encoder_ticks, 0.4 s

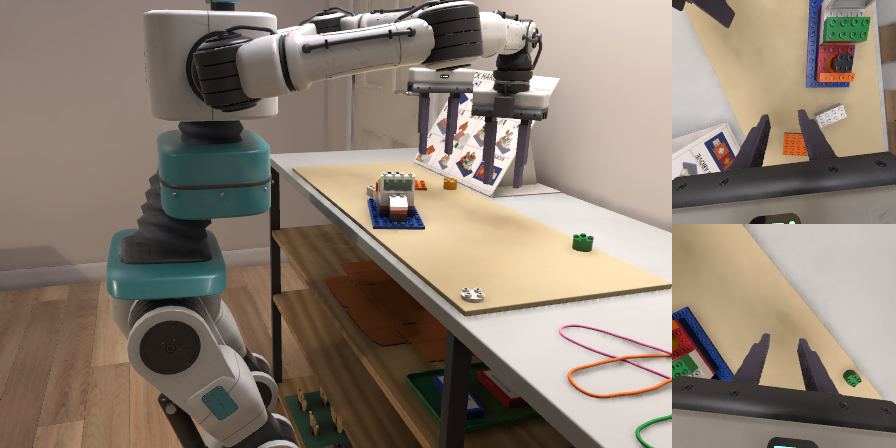R joints 101 22 -99 67 102 -89 3, 570 -145 951, 0 0 -100, 65 -76 0, 45. L joints 102 12 -92 72 101 -94 -39, 517 40 981, -1 0 -100, -99 15 1, 46. Torso joints 330. Base. Camera -67 -1140 1204, 28 91 -29, 96 -29 1
3200,2301,916,2812,3204,1035,2083,45,3204,2190,998,2865,3202,980,1605,46,330,0,0,2048

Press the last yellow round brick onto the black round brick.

3200,2301,916,2812,3204,1035,2083,45,3155,2202,970,2694,3157,1006,1464,46,331,0,0,2048
